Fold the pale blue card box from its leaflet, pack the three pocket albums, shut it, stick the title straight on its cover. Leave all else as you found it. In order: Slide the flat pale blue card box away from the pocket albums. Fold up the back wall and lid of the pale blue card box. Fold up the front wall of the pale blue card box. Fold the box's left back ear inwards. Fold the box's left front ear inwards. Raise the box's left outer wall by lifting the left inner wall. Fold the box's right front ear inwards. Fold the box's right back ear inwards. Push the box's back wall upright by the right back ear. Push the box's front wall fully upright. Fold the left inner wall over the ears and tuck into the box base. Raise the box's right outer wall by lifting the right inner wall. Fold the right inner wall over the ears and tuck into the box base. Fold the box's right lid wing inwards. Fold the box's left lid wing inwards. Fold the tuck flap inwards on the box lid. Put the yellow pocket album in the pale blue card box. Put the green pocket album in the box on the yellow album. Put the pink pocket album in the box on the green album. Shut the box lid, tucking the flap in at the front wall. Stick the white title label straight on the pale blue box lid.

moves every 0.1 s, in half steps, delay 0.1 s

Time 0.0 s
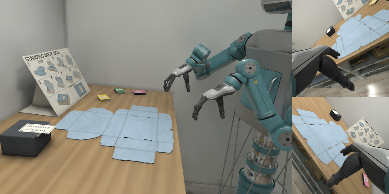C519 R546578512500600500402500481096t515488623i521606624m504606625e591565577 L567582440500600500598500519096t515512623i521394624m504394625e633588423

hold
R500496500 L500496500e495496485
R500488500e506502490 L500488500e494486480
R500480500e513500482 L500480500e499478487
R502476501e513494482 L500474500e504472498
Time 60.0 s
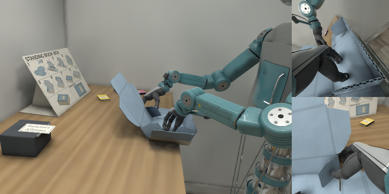C519 R511603494494568427413532537047t516515624i521578625m504578625e606568537 L532608451476597497519502402047t515484624i521421625m504423625e591558374

R512506489501500503500t500505500i500495500m500496500 Lt502498501
R520508484501498506500t500505500m500496500
R516504486500498507500t500505500i500495500m500495500
R507500493500500507500t500504500i500495500m500495500
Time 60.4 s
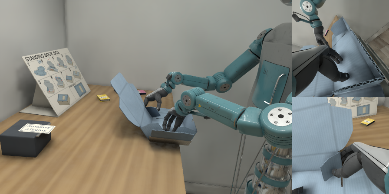C519 R514604491493568427412530536039t515520624i521573625m504574625e609570537 L532608451476597498519502402047t515484625i521422626m504423625e591558374

R502500494500502507500t500504500m500495500
R499500494500500507500t500505500i500501500m500495500 Li501499500
R497502493500500507500i500501500m501500500 Lt502498500
R494502494500500507500t500505500m500501500
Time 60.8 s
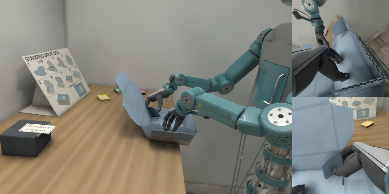C519 R515604490489568427410524537032t515523625i521571626m504569626e612572537 L532608451476597497519502402047t515484625i521422626m504423625e591558374

R494502494500500507500t500505500
R494502494500500507500t501506500
R494502494500500507500t501503500 Lt502498500
R492502495500500507500t501510498i500493499m500496499 Li501500501
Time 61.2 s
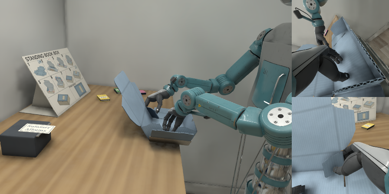C519 R514604489485567427409519537029t515527625i521572626m504570625e613573537 L532608451476597497519502402047t515484625i521422625m504423625e591558374

R492502495t502521493i500484496m500492498
R492502495t504533486i500477493m501488496
R490502496t504532484i500477492m501489496
R490502496t503522489i499478491m501490496
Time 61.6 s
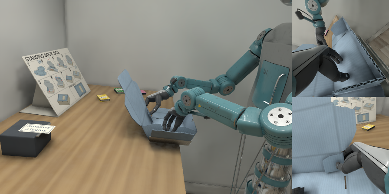C519 R513604489483567427409517537001t516546619i521562623m504562623e613573536 L532608451476597498519503402047t515485625i521422626m504423625e591558374

Rt502520490i499478491m500491497
R496502500t502521489i499478490m500490496 Lt502497499
Rt502522488i498477490m500490496 Li501500499
Rt501524488i493480491m500490496
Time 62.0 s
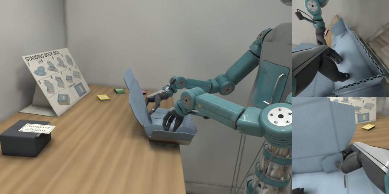C519 R512604489483567427409517537000t518544621i529558623m505560623e612573536 L532608451475597498519502402047t516485624i520422626m504423625e591558374

Lt501496500
Rt501524487
Rt504521489
Rt505523488i503478490m501489495 Lt501497501i502502501
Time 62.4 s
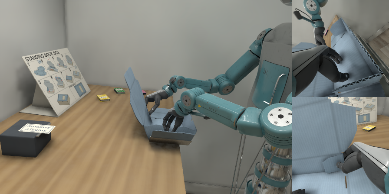C519 R512603488483566427408517537000t514545620i517559624m504560624e612573535 L532608451475597497519502402047t515484624i521421625m504423625e591558374

R497502501500500500500
Rm501488494
Ri497479490
hold
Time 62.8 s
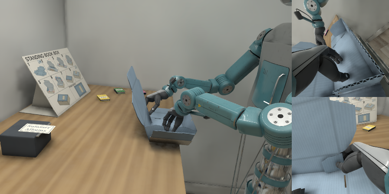C519 R512603488483566427408517536000t516544621i524558624m505560624e612573536 L532608451475597497519502402047t515485624i521422625m504423625e591558374

R498502499500500500500 Lt501496500i502501500
hold
hold
hold
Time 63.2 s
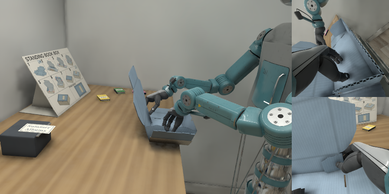C519 R512604488483566427408517536000t516544621i525558624m506560624e612573536 L532608451475597497519502402047t515485624i521422625m504423625e591558374

R498504499500500496500t502520490i495482491m499490494
R498506499502500494500t501509496i497493497m499495498
R498506499501500491500t500499500i500501500m501500500 Lt501495500
R499506497501500491500t500499500m501501500
R500506500501500491500t500498500i501501500m501501500
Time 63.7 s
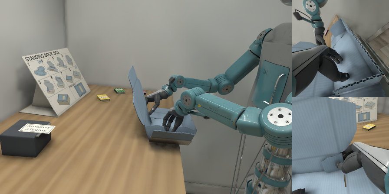C519 R512604488485567427409520537001t516544621i525559624m505561624e611572535 L532608451475597497519502402047t515485624i521422625m504423625e591558374

R501506503501500491500t500498500i501501499m500502499
R501506510500500493500t499494501i501504500m500504500
R501504517500500493500t499482502i500512501m499511500
R502502527500500493500t499472502i498520501m499518500 Li501502501
